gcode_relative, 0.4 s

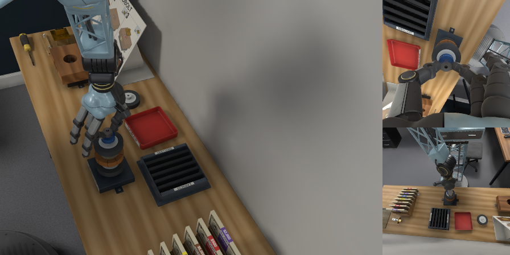R 527 -10 1019, 1 1 -100, -96 -27 -1, 22, tips 0 -24 176, 30 94 176, 0 21 178, -30 95 177. Camera 297 -812 1944, 37 57 -74, 89 -45 9

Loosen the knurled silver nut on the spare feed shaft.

G91 G1 X-0.6 Y0.2 Z-0.2 A0.0 B0.3 C-23.0 S25.4
M100 (thumb) 0.0 -6.3 0.5
M100 (middle) 0.0 9.2 1.8
